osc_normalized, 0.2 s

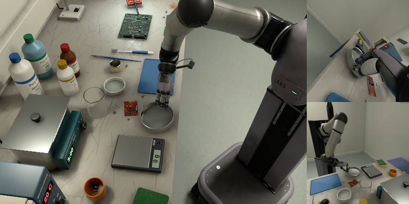R 352 -288 880, 19 16 -97, 74 62 25, 0, tips 14 35 103, 17 47 105, 4 44 104, -10 42 102. Camera 784 201 1671, -39 -51 -77, -79 61 0

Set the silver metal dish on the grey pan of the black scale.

[0.078, 0.040, 0.223, 0.000, 0.002, -0.044, 0.99, -0.001, 0.001, 0.007, -0.002, -0.003, -0.007, 0.000, 0.000, 0.000, 0.000, 0.000, 0.000]
